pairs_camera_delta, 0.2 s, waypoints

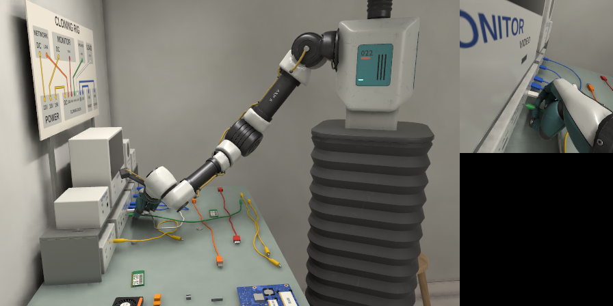R -307 205 1189, -46 85 27, -7 -34 94, 0, tips 17 34 107, 19 53 109, 6 45 62, -10 43 56, -22 42 51. Base. Camera 470, 0 -98 -21

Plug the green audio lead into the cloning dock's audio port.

position x=-1 y=-1 z=-1 thumb thumb_x=+2 thumb_y=+6 thumb_z=-3 index index_x=+1 index_y=-7 index_z=-4 middle middle_x=+0 middle_y=-1 middle_z=+1 ring ring_x=+0 ring_y=+0 ring_z=+0 little little_x=+0 little_y=+0 little_z=+0 | base forward=+0 left=-1 turn_left=+0.0
